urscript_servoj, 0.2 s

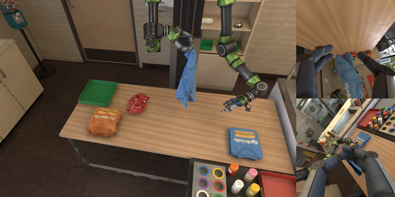R joints -10 14 126 93 -96 95, 455 65 589, 23 84 -49, 70 -49 -51, 0, tips 0 -2 140, 12 1 143, -12 7 145. L joints 40 11 67 69 -86 123, 483 329 172, 1 -70 -71, 92 -28 28, 55, tips 0 36 146, 12 -35 147, -12 -36 147. Torso joints 837. Base. Camera 1405 88 1190, -65 -20 -73, -23 97 -6
servoj([-0.1670, 0.2432, 2.2078, 1.6246, -1.6803, 1.6632]) # right
rq_move(255) # right
set_thumb([0.000, -0.002, 0.140]) # right
set_index([0.012, 0.001, 0.143]) # right
set_middle([-0.012, 0.007, 0.145]) # right
servoj([0.7048, 0.1971, 1.1691, 1.2048, -1.5056, 2.1385]) # left
rq_move(144) # left
set_thumb([0.000, 0.036, 0.146]) # left
set_index([0.012, -0.035, 0.147]) # left
set_middle([-0.012, -0.036, 0.147]) # left
set_torso([0.837])
set_base([0.000, 0.000, 0.0000])

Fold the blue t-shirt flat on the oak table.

servoj([-0.1628, 0.1862, 2.1751, 1.6166, -1.6882, 1.5737]) # right
set_thumb([0.000, 0.017, 0.128]) # right
set_index([0.012, -0.012, 0.135]) # right
set_middle([-0.012, -0.013, 0.134]) # right
servoj([0.6693, 0.1417, 1.2510, 1.1808, -1.4995, 2.0669]) # left
rq_move(162) # left
set_thumb([0.000, 0.033, 0.145]) # left
set_index([0.012, -0.032, 0.146]) # left
set_middle([-0.012, -0.033, 0.146]) # left
set_base([0.000, 0.000, -0.0002])
